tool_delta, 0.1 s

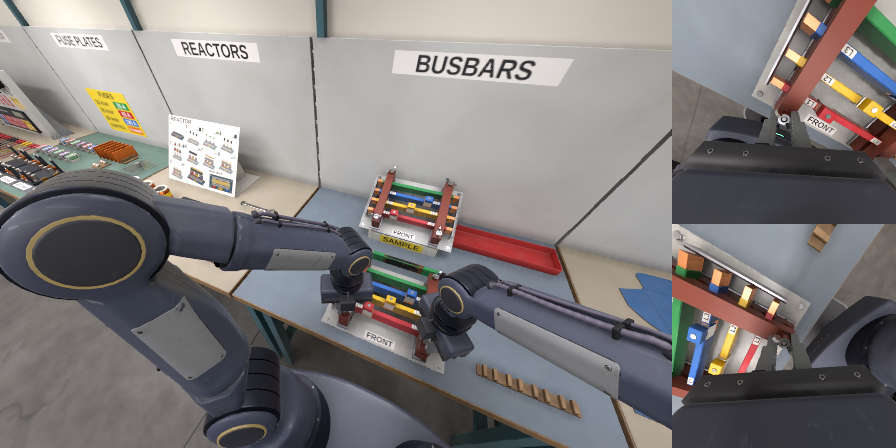R 207 539 181, 0 100 0, 18 0 -98, 20. L 23 539 259, 0 100 0, 100 0 5, 18. Base. Camera 617, 0 69 72, 100 0 0

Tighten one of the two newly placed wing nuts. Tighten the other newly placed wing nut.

R500500499500500503495 L500500500500500502495 B500500500
